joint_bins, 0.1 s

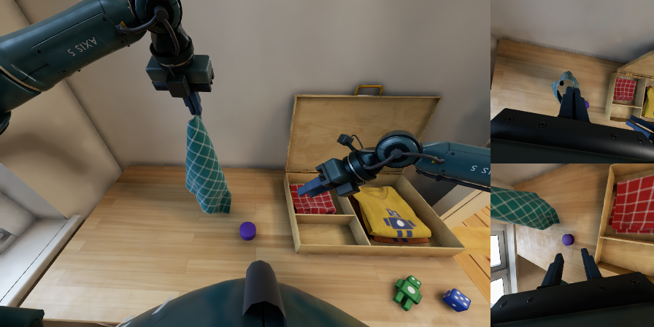R joints 91 61 -100 116 -77 49 30, 428 -136 946, 13 57 -81, 35 -79 -50, 34. L joints 101 37 -75 99 -97 99 60, 515 153 1125, 37 0 -93, -1 -100 0, 2. Torso joints 385. Base. Head 4 42. Camera 113 6 1319, 74 5 -67, 7 -100 0

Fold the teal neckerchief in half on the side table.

126 126 128 131 123 122 122 79 130 131 130 132 131 131 129 12 128 128 128 128 128 128
